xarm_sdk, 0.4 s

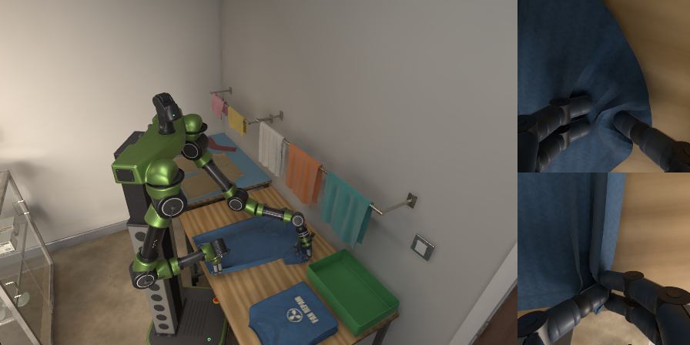R 210 -73 32, 2 -5 -100, 53 -85 6, 0, tips 0 -4 140, 12 6 144, -12 6 144. L 678 87 17, -2 2 -100, 67 -74 -3, 19, tips 0 18 144, 12 -18 146, -12 -19 146. Base. Camera 461 -1145 1349, -3 84 -54, 100 5 3
right.set_servo_cartesian([209.7, -72.9, 31.6, 176.7, 0.5, 32.0])
right.set_gripper_position(0)
right.move_thumb(0.0, -4.3, 140.4)
right.move_index(11.5, 6.1, 143.7)
right.move_middle(-11.5, 6.2, 143.7)
left.set_servo_cartesian([677.8, 86.7, 16.9, -178.4, -0.2, 41.9])
left.set_gripper_position(128)
left.move_thumb(0.0, 17.5, 143.7)
left.move_index(11.5, -18.4, 145.7)
left.move_middle(-11.5, -18.6, 145.7)
base.move(0.0, 0.0, 0.0)

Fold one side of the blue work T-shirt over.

right.set_servo_cartesian([210.1, -72.8, 31.8, 176.7, 0.5, 32.0])
right.move_thumb(0.0, 17.6, 126.4)
right.move_index(11.5, -13.0, 133.6)
right.move_middle(-11.5, -13.0, 133.6)
left.set_servo_cartesian([674.7, 90.1, 11.2, -178.1, 0.0, 41.9])
left.set_gripper_position(0)
left.move_thumb(0.0, -7.6, 133.3)
left.move_index(11.5, 4.1, 137.9)
left.move_middle(-11.5, 3.8, 137.8)
base.move(0.1, 0.0, 0.0)
